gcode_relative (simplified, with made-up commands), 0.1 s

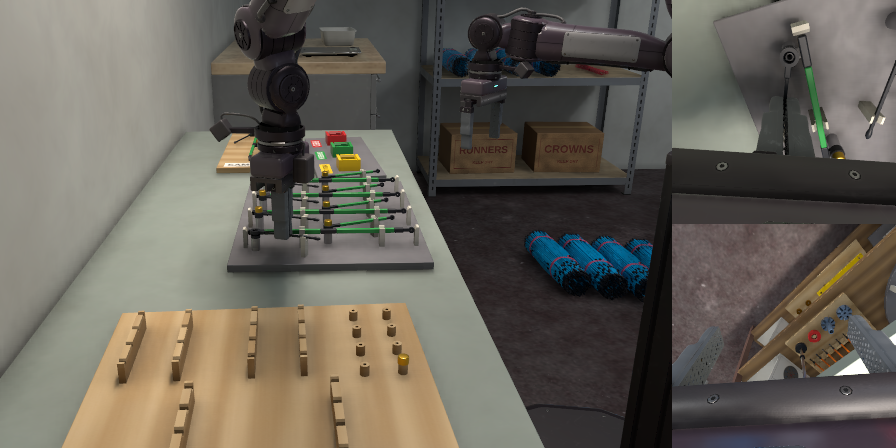R 352 -148 81, 0 0 -100, 0 100 0, 110. L 360 437 51, 0 0 -100, 36 -93 0, 2. Base. Camera -298 1130 412, 59 -73 -35, -78 -63 0

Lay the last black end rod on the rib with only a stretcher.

T2 G91 G1 X0.7 Y-0.8 Z-1.0 A0.0 B0.0 C0.0 S0.0
